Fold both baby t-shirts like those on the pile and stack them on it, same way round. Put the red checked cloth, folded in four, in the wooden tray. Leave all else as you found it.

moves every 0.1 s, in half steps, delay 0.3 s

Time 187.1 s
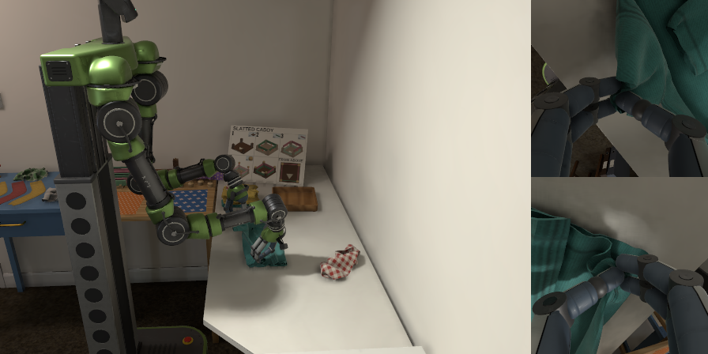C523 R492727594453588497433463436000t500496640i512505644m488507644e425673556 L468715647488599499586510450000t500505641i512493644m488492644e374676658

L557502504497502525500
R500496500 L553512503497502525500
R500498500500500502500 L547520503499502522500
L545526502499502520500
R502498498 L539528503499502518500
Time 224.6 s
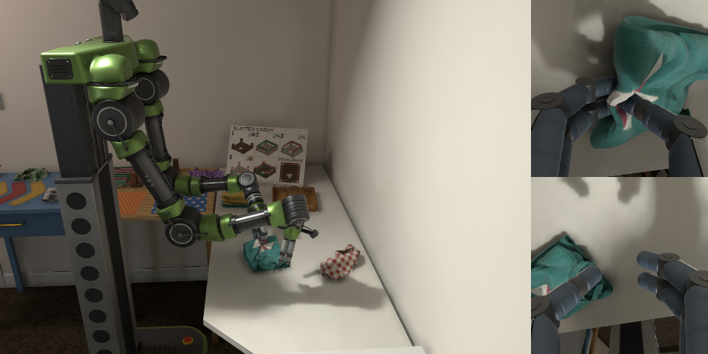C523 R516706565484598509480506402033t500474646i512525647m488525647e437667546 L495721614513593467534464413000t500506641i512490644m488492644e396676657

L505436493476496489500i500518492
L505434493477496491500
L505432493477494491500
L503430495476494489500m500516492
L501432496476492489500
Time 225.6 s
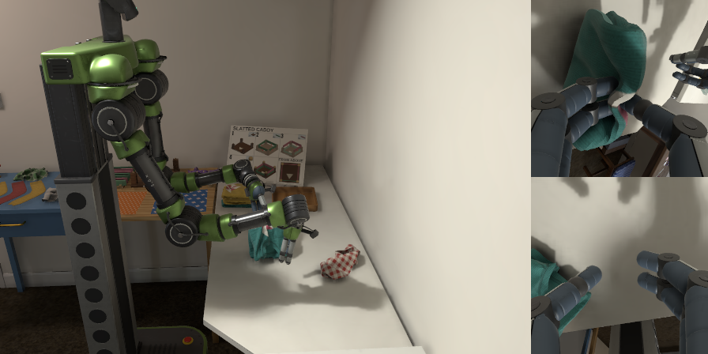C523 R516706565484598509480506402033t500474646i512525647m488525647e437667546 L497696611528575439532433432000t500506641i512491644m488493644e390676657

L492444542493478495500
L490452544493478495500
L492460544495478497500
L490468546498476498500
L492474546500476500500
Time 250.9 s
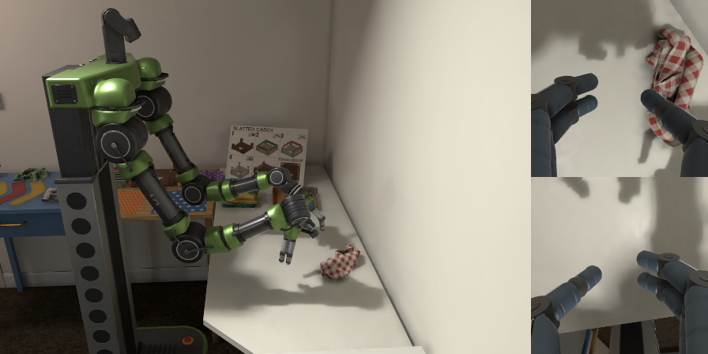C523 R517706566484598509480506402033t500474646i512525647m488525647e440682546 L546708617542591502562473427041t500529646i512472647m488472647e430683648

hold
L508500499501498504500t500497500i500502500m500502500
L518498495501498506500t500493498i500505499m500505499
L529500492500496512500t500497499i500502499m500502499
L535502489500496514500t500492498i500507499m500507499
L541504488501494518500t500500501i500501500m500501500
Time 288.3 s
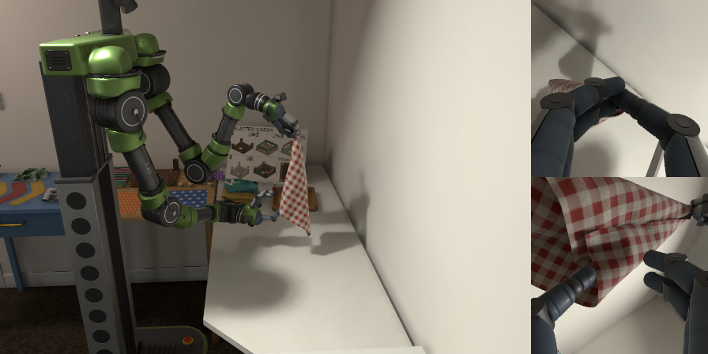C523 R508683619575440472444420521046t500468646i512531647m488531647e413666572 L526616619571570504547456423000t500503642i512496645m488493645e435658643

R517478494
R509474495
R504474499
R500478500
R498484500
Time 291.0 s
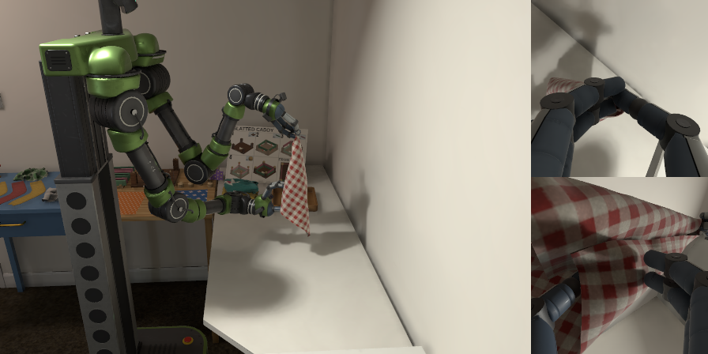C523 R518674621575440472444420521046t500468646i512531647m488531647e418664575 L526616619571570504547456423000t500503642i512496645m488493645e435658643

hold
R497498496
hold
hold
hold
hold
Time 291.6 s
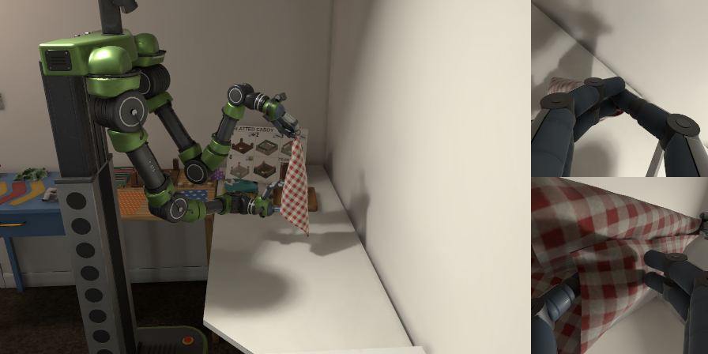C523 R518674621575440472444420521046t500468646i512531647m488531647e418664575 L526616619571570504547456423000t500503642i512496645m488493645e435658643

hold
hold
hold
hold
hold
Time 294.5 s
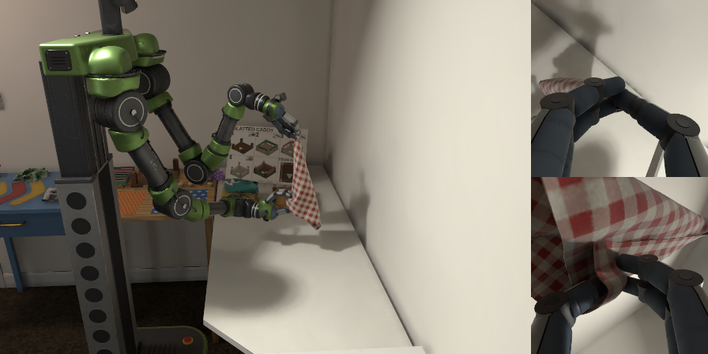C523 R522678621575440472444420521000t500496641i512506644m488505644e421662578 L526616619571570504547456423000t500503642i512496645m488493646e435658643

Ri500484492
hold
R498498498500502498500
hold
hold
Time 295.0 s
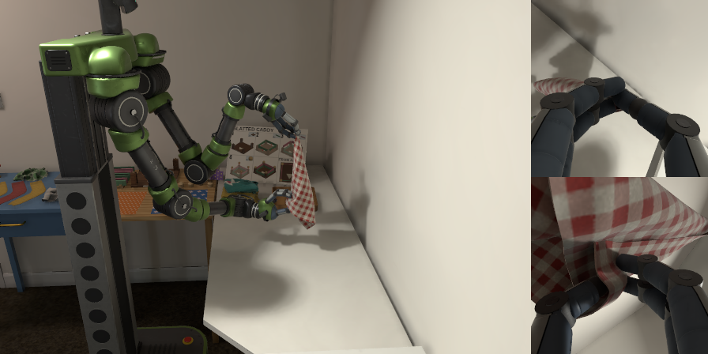C523 R522678621575440472444420521000t500496642i512506644m488505644e422662578 L526616619571570504547456423000t500503642i512496645m488493646e435658643

R498498498500500500500
hold
hold
hold
R498500500
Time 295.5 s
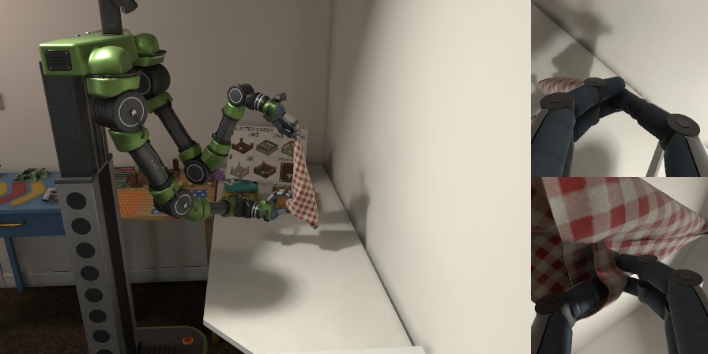C523 R522678621574439471443420522000t500496642i512506644m488505644e422662579 L526616619571570504547456423000t500503642i512496645m488493646e435658643

hold
hold
hold
R498498498
hold
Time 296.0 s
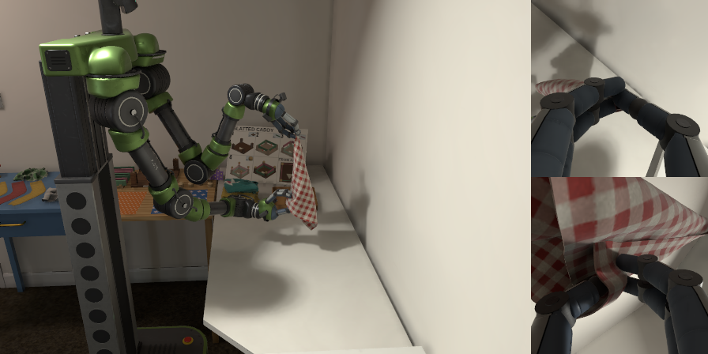C523 R522678621574440471444420522000t500496642i512506644m488505644e422662579 L526616619571570504547456423000t500503642i512496645m488493646e435658643

hold
hold
hold
hold
hold
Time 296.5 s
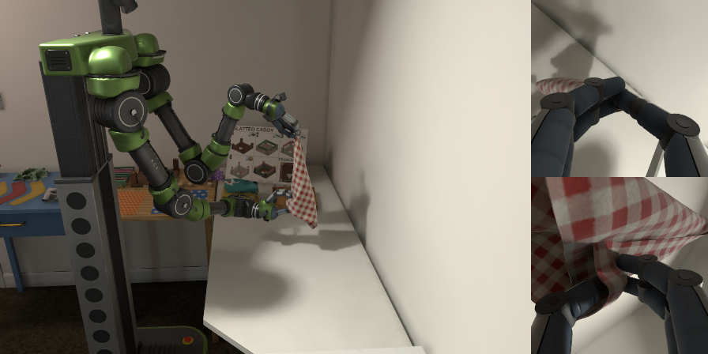C523 R522678621574440471444420522000t500496642i512506644m488505644e422662579 L526616619571570504547456423000t500503642i512496645m488493646e435658643

hold
hold
hold
hold
hold
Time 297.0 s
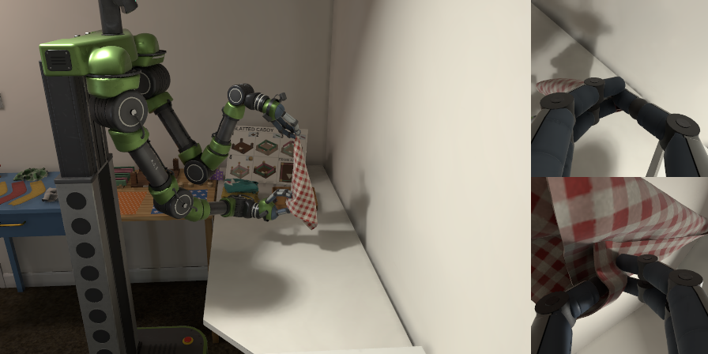C523 R522678621574440471444420522000t500496642i512506644m488505644e422662578 L526616619571570504547456423000t500503642i512496645m488493646e435658643

hold
hold
hold
hold
hold
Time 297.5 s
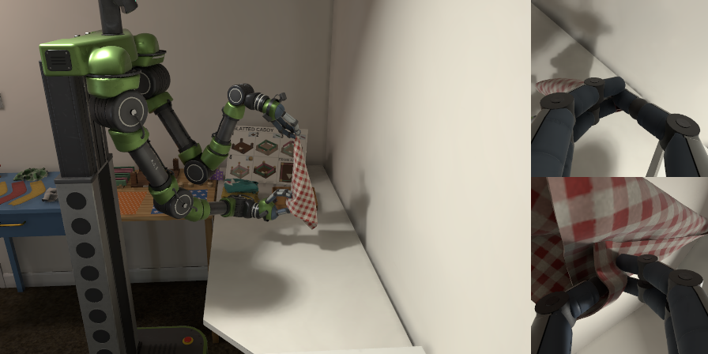C523 R522678621574440471444420522000t500496642i512506644m488505644e422662579 L526616619571570504547456423000t500503642i512496645m488493646e435658643

hold
hold
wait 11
R489498493498496502500 L502498502
R480496489499494504500 L507500507498500500500
R475496481497490508500 L510502511496500501500
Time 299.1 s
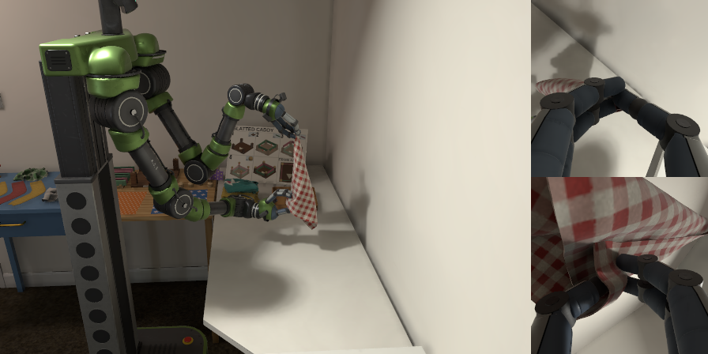C523 R522678621574440471444420522000t500496642i512506644m488505644e422662579 L526616619571570504547456423000t500503642i512496645m488493646e435658643

R473494478497488508500 L508502513494500501500
R474494475497488510500 L504504514492500501500
R476494475497486510500 L502506514
R476492475497486510500 L502506516492500503500
R478492475495484511500 L501506518492500503500
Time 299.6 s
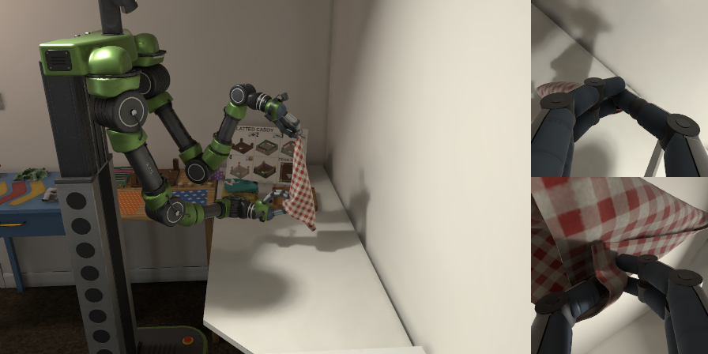C523 R519678618578443476446418520000t500496642i512505644m488505644e416666572 L528616621571570502547455424000t500503642i512496645m488493646e436658644

R478490473496484513500 L499508518492500503500
R478488473496484513500 L497510519492500503500
R478488473496484513500m500484492 L495510519492502501500
R480488473496482513500 L495510519490502501500
R482488470496480513500 L493510519490500503500
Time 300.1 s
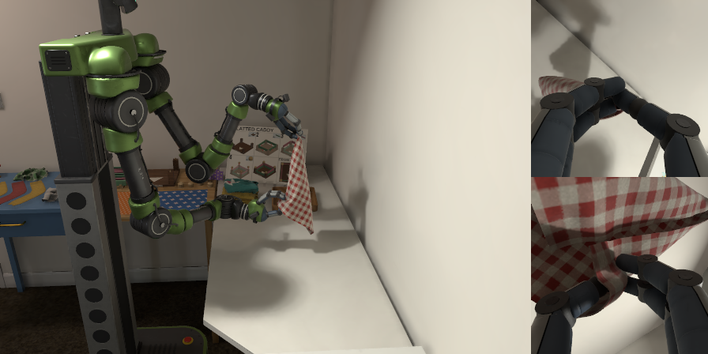C523 R515677613585449486451414517000t500496641i512505644m488505644e407670560 L528618624570572498548451427000t500503642i512496645m488493646e435659647

R482486470496480515500 L490512518490500503500
R482484470496480515500 L488514518490500503500
R484484470494480515500 L488514518490500503500
R484484470494480515500 L487514520490500503500
R486484472494478517500 L487516520490500503500
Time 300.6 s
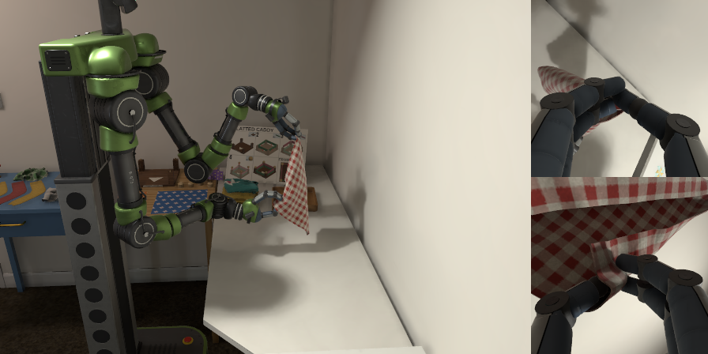C523 R511674608591458499458410513000t500496641i512505644m488505644e398671548 L527620628568573493549448430000t500503642i512496645m488493646e433660651

R486484472496478517500 L484518518490502503500
R488482471496478517500 L482520519488502504500
R488482471494478517500 L482520517488502504500
R488482471494478517500 L482520519488500504500
R490484471494478517500 L480518517488500504500
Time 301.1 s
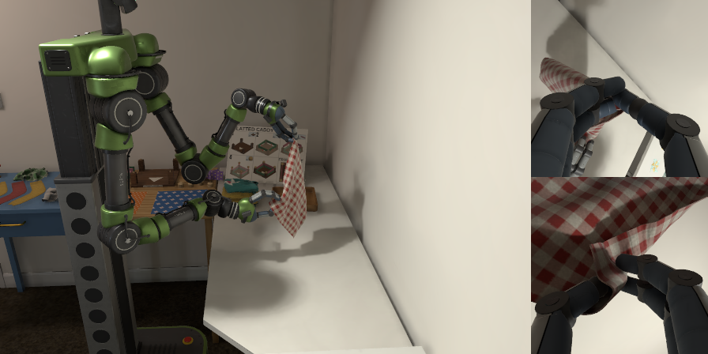C523 R509672602594469514467406511000t500496641i512505644m488504644e388670538 L525624632567574488549444433000t500503642i512496645m488493646e429663654

R490484471494478517500 L480520517488500504500
R490484473494478517500i500484492 L478522517490500503500
R492482473494476517500 L478524517490500503500
R492482475494476517500 L478524517488500504500
R494482475494476517500 L478524515488500504500
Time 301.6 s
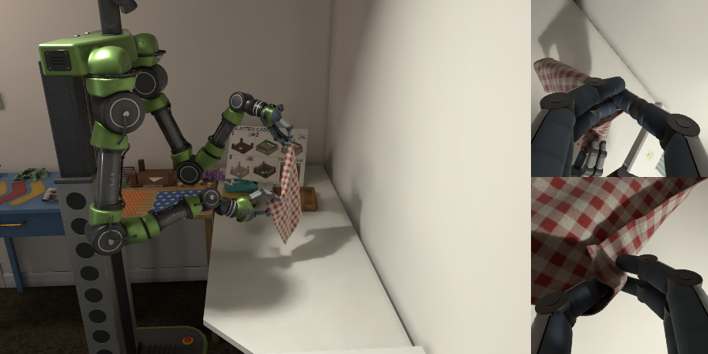C523 R507669597594482529478403511000t500496641i512505644m488504644e380668535 L521628635565574481551440438000t500503642i512496645m488493646e424665657

R495480477496478517500 L478526515488502504500
R495480479496478517500 L476526514490502503500
R495480480494478517500 L476528514490500503500
R495480480494478517500 L475528512490500503500
R497482480494478517500 L477528509488500504500
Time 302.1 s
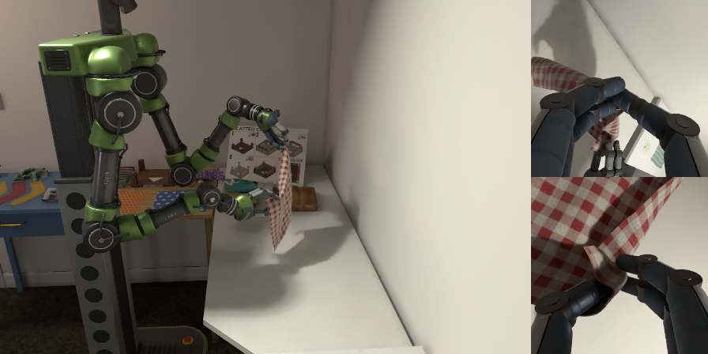C523 R506666592590494544488401511000t500496641i512505644m488504644e375668538 L517633638563574475552437442000t500503642i512496645m488493646e416667659

R497480480496478517500 L477528509488500504500
R497480482496478515500 L477530507490500503500
R498480484496478515500 L477530507490500503500
R498482486494480515500 L477530505490502501500
R498482486494480515500 L477528505490502501500
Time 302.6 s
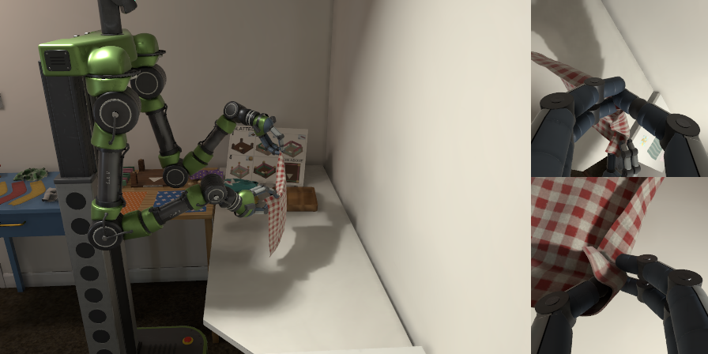C523 R506663588582506557498401514000t500496641i512505644m488504644e378669543 L513639640561574470553434447000t500503642i512496645m488493646e408669659

R500482488494482515500 L476528503490500503500
R500482488496482515500 L478526503492500503500
R501484490496482513500 L478528501492500503500
R499484492496484513500 L480526501492500503500
R499484492496484513500 L480526501492500503500
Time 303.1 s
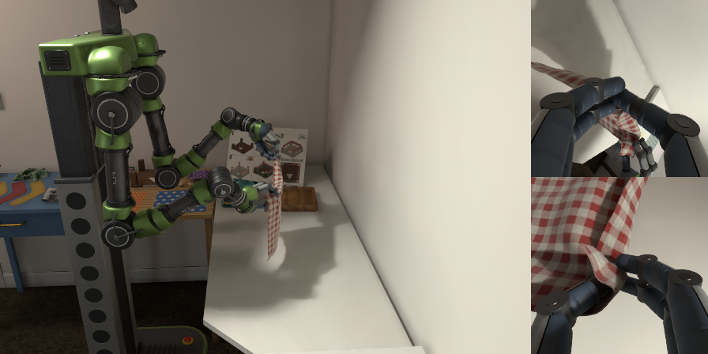C523 R505660586572517567506402518000t500496641i512505644m488504644e387670546 L508645641559572465554432451000t500503642i512496645m488493646e400670659

R499484494496486513500 L482522501492500501500
R499486494497486510500 L482522501494502501500
R499486496497486510500 L484520498494502501500
R499488496497488508500 L484520498494500503500
R497488496497488508500 L486518498494500503500
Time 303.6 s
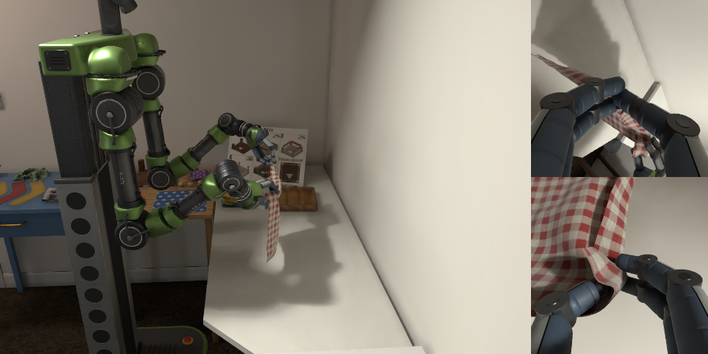C523 R505657584562525574513403521000t500496641i512505644m488504644e398671547 L505651641558571461556430455000t500503642i512496645m488493646e393671658

hold
R498494498
hold
hold
hold
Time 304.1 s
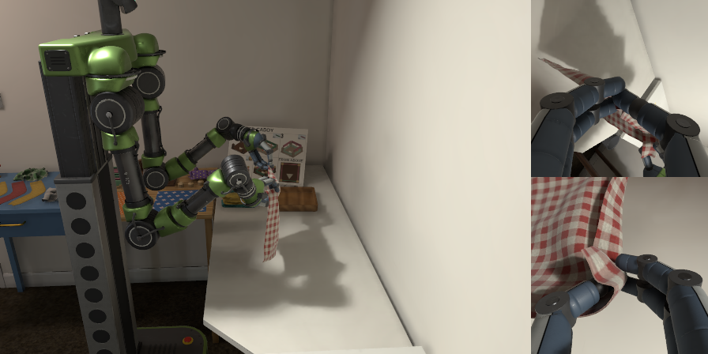C523 R505655583555529578516404524000t500496641i512505644m488504644e406670547 L502654641557571458556429457000t500503642i512496645m488493646e388671657

hold
hold
R498500502
hold
hold
hold
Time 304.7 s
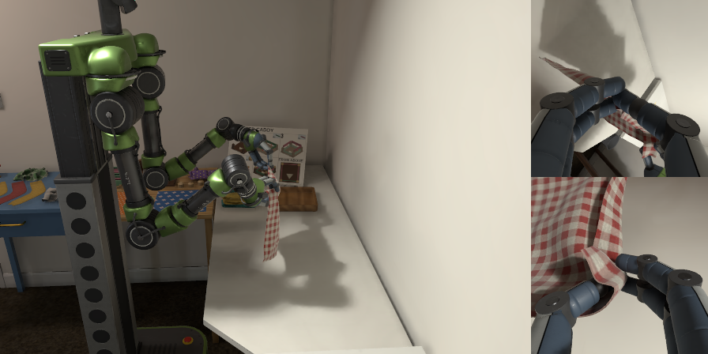C523 R505655583555529578517404524000t500496641i512505644m488504644e407670547 L502654641557571458556429457000t500503642i512496645m488493646e388671657

hold
R494516501498500502500 L494502501
R492532501496498503500 L488506504
R490546501495498505500 L486510504502500502500
R490548501494496503500 L486512504
R492548503493498505500 L490514503503500504500
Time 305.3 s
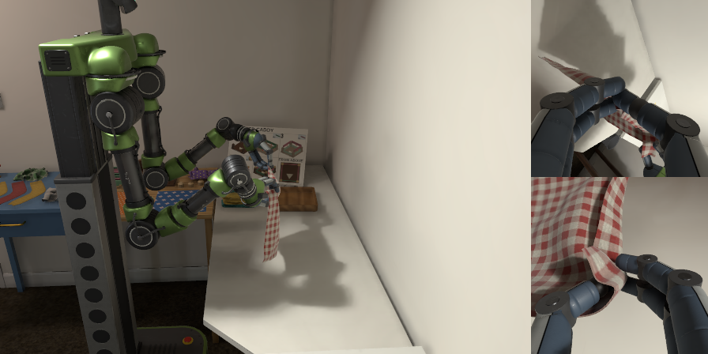C523 R505656584554530578517405524000t500496641i512505644m488504644e406670547 L502655641557571458556429457000t500503642i512496645m488493646e388671657

R494548503493498505500 L492516503
R496546503493498505500 L496518503
R498544500493496505500 L496520503501500504500
R500542502493496505500 L498520500503498504500
R502540502493498505500 L502522500503498504500
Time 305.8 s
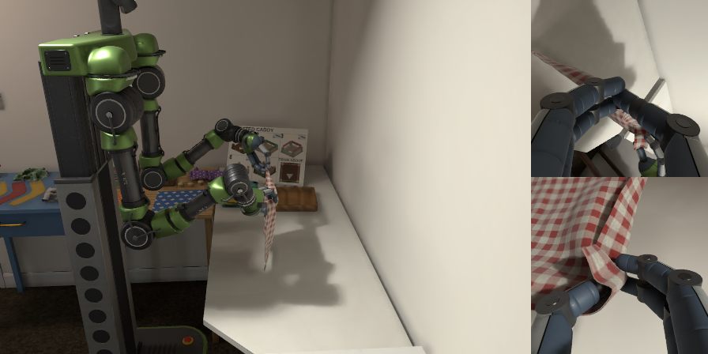C523 R504666584552535578520406529000t500496641i512505644m488504644e403671547 L500658642555572459557431456000t500503642i512496645m488493646e386671656

R506538501491498505500 L506526499505498503500
R510536501491498505500 L510528501505498505500
R514536500491498505500 L514530500
R516536500491498505500 L516530502503498506500
R518534501491498505500 L520530501505498505500
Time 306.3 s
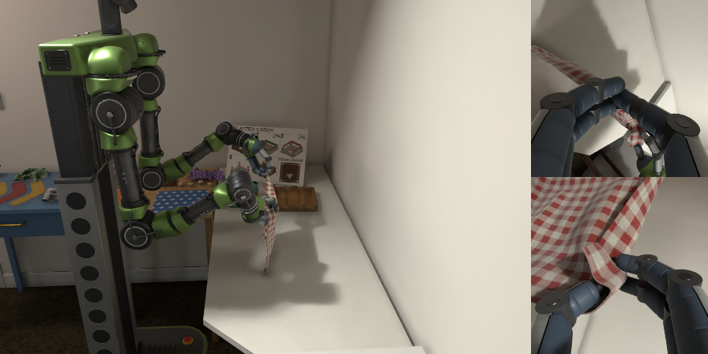C523 R505675585549541577522409534000t500496641i512505644m488504644e402671547 L501663642554574460560433456000t500503642i512496645m488493646e384671656

R520532501491498505500 L522528501505498507500
R527530502491498505500 L528528500505498507500
R531528502491498505500 L533528501505498507500
R535528501491500505500 L536528501505498507500
R538526501491500505500 L541528502505498507500
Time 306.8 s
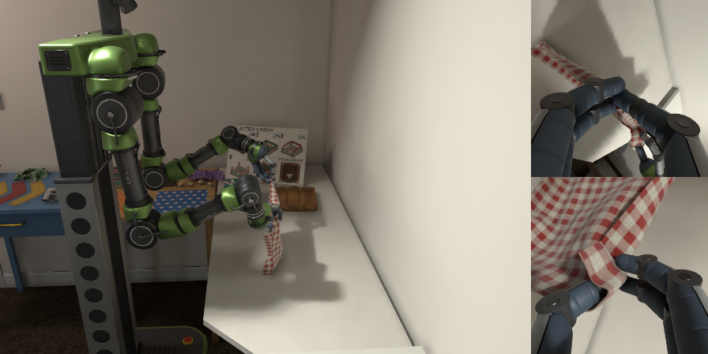C523 R509682585546547575525412540000t500496641i512505644m488504644e406670547 L505669642551578463563437455000t500503642i512496645m488493646e387671657

R539528503491500505500 L543528502505498507500
R539528503491498505500 L543530502505498507500
R537528503489498506500 L541530502507498507500
R537528503489498506500 L541530502507498505500
R538528501489498506500 L540530500507498507500
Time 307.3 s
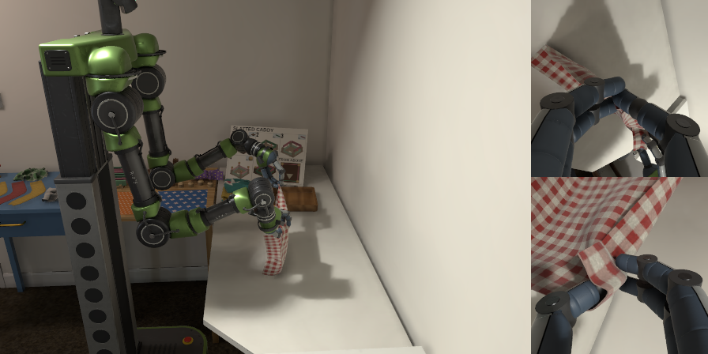C523 R516689585544554572528416546000t500496641i512505644m488504644e414669548 L513675643547582467567442453000t500503643i512496645m488493646e394671658

R536530501489496506500 L540530500505498507500
R538530501489496506500 L540532500505498507500
R537530503489496506500 L541532502505498507500
R537530503489498506500 L541534502505498507500
R537528503489498506500 L541532502505498507500
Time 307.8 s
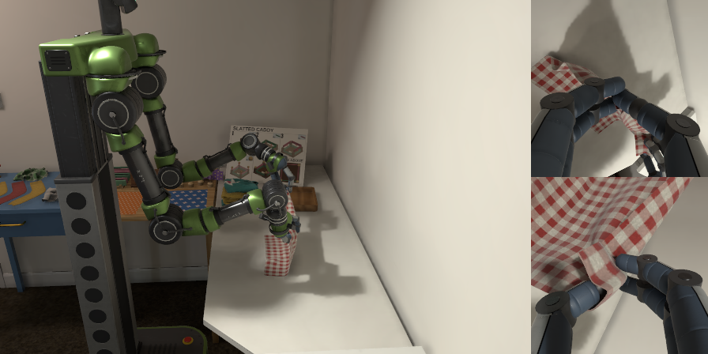C523 R524695586540561569531421553000t500496641i512505644m488504644e423667549 L522682643543585471570448452000t500503643i512496645m488493645e403670659

R535528501489498506500 L540532500505498507500
R535528501489498506500 L538532501505498507500
R535528501489498506500 L541534502505498507500
R535530501489496506500 L539534503505498507500
R533528501489496506500 L539534503505500505500
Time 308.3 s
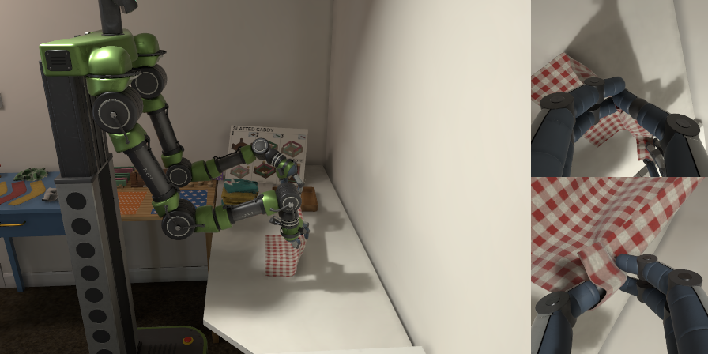C523 R532701586536568565533426559000t500496641i512505644m488504644e432664551 L531689644539589474574454451000t500503643i512496645m488493645e411669659

R533528501489496506500 L536532501505498505500
R531524502489498506500 L535532501505498507500
R528524500489498506500 L535528501505498507500
R524520501491498505500 L530528500505498507500
R522518501490498503500 L528524500505498505500
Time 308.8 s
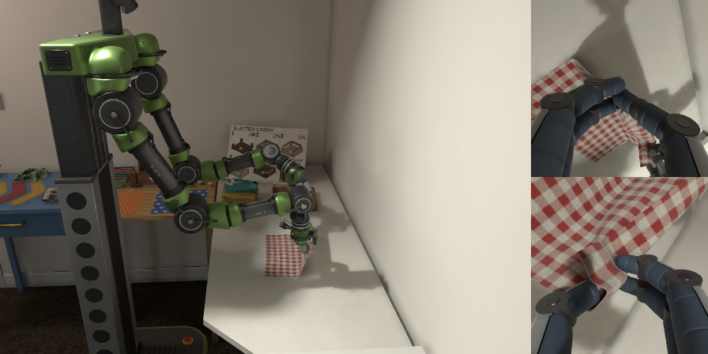C523 R539708586531574560534432565000t500496641i512505644m488504644e441660553 L539696644534591477576459450000t500503643i512496645m488493645e420666659

R518518501492500503500i500483492 L526524500505498505500
R516516500492500503500 L524522501
R516516500492500503500t500519489 L522522501505500503500
R516514500492500503500 L520520501505498503500
R512512500492500503500 L518520501505498505500
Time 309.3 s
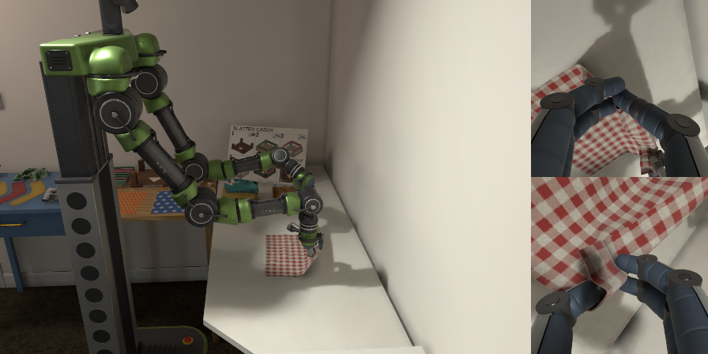C523 R544712587528578556536438570000t500496641i512505644m488504644e449655555 L545702644530593481579464450000t500503643i512496645m488493645e427663659

R510510501494500503500 L516516502
R506506499t500519488m500484491 L510512501
Ri500483491 L504504499500500502500
R500500500498500500500
hold
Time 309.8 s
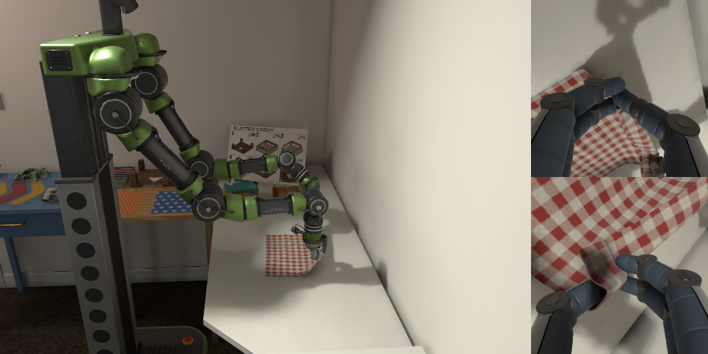C523 R547716587526582552537442573000t500497641i512505644m488505644e454652556 L549707645527595484580468450000t500503643i512496645m488493645e433661659

hold
R498498498
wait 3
R498496498
hold
hold
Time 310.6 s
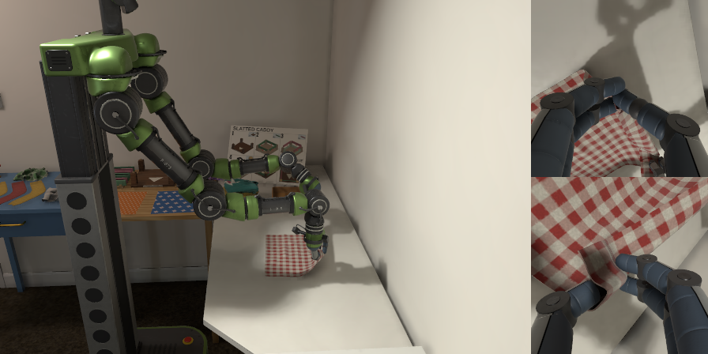C523 R548716586526582551537443573000t500497641i512505644m488505644e455651557 L550707645526595484581469450000t500503643i512496645m488493645e434660659

R498498498
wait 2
R493498497502502500500 L494494499500500498500
R489500495 L486488500499502496500
R483500494504502497500 L480484499497502496500
R481498495504502497500 L474484500497502494500
R477498495504502497500 L470486500
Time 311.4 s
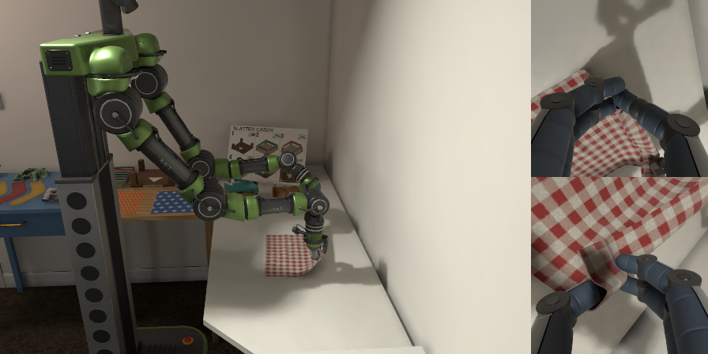C523 R548716586526582551537443573000t500497641i512505644m488505644e455651556 L550707645527595483581469450000t500503643i512496645m488493645e434660659

R475498495504502497500 L466490501497502494500i500506498
R473498494504502497500 L464490499495502495500
R469498494504502497500 L458494500495504493500
R465498493504502497500 L451494499495504493500i500506497
R459500494504502497500 L445496500495504491500m500509497
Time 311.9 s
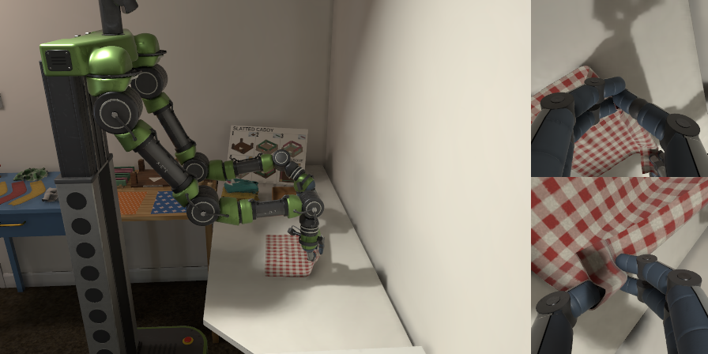C523 R544716585528580553537440571000t500497641i512505644m488505644e450654555 L544704645530594481579465449000t500503643i512497645m488493645e428663659

R459500494504502497500 L443496498495504491500
R457500494504502497500 L443496498493504491500
R459500496504502499500 L445500500495504493500t500492496
R459502496504504499500 L447504499495504493500
R463502495 L447510499495506495500
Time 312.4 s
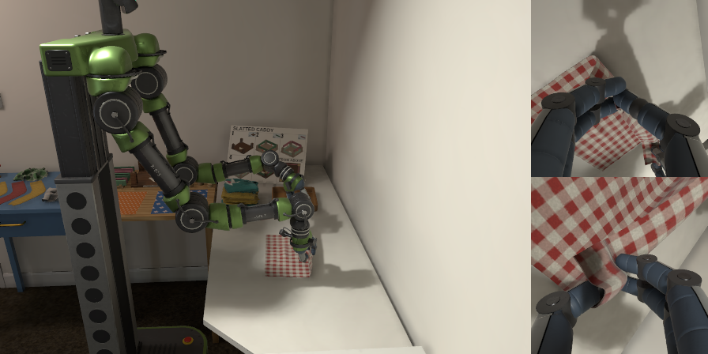C523 R537716584530578554537438569000t500497641i512505644m488505644e442660554 L535703644535591477575458449000t500503643i512497645m488493646e417667659

R463506495504504497500 L449516499495506495500
R463508495 L449522499495506495500
R463510495 L450526501495504495500
R463510495502502498500 L454526501495504493500
R465510497502504498500 L456526500495504493500
